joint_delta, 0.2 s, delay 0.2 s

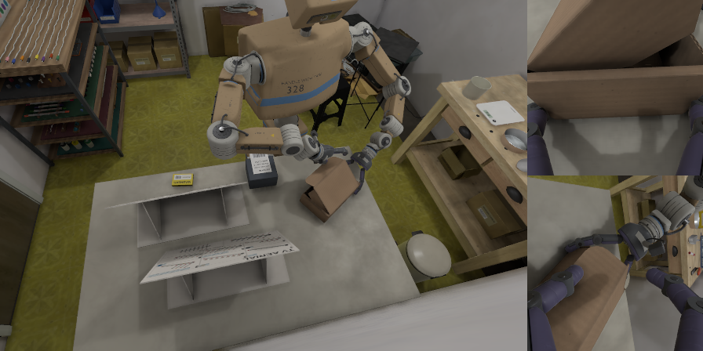R joints 88 40 -87 110 -45 12 98, 388 -42 164, 3 75 -66, 39 60 70, 65, tips 0 -41 146, 0 41 146. L joints 52 32 -74 87 -31 5 139, 444 19 17, 22 -84 -50, -97 -25 0, 126, tips 0 78 144, 0 -71 147. Torso joints 510. Base. Camera 742 -608 973, -43 29 -85, 49 87 6

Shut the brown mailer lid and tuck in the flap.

R477497489485511496470499t500500500i500500500 L500499500499501499500492t500476507i500537506 B500500500
